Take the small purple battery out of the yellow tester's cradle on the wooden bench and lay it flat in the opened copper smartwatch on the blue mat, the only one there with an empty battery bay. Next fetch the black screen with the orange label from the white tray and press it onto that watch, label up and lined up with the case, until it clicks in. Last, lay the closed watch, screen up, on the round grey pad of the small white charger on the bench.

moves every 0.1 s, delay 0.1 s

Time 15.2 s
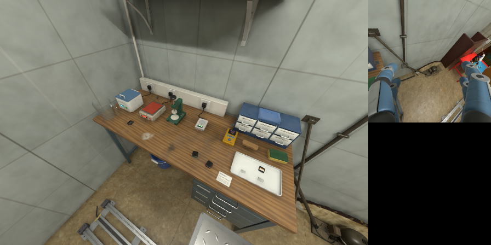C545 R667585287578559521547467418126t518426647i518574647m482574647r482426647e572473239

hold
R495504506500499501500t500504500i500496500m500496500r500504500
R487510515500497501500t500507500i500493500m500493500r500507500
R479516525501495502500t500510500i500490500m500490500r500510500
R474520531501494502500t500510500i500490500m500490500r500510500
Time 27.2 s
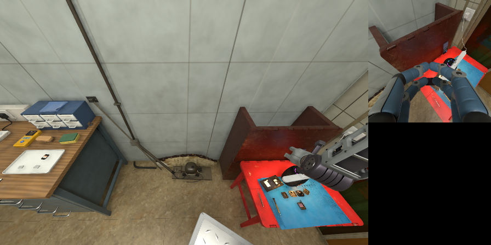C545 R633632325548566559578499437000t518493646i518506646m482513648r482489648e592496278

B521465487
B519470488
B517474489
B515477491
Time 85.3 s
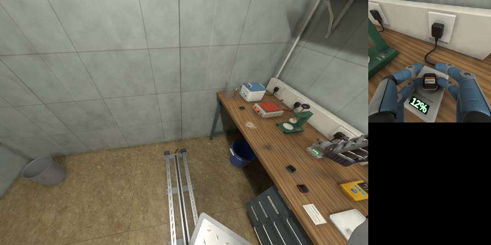C545 R715660354564556553564500423031t518475646i518522645m482525646r482476646e631548286

Rt500496500m500505500r500495500
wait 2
Ri500501500
hold
R499493499
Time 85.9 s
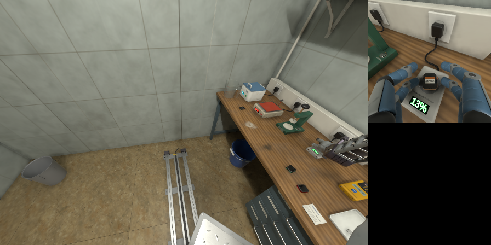C545 R715660354564556553564500423045t518469646i518530647m482532646r482469646e631548286

R498483498
R492472493499499501500
R483468486
R477466481
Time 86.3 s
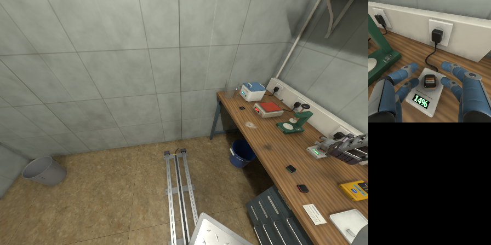C545 R713652352563557553565500424046t518469646i518531647m482532646r482469646e629542285

R474468479
R476470480
R479473482
R483479486
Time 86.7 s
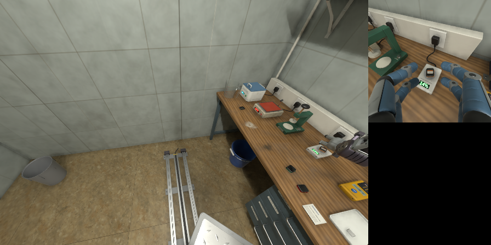C545 R702639344563557553565500424046t518469646i518531647m482532646r482469646e624524280

R487484489
R492491494
hold
hold
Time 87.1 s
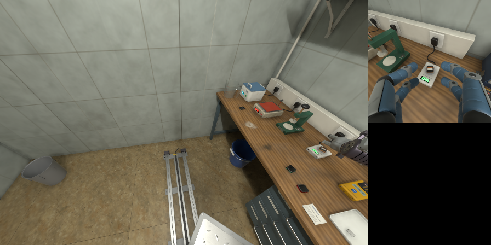C545 R698633340563557553565500424046t518469646i518531647m482532646r482469646e620516277

R500500500
hold
hold
hold
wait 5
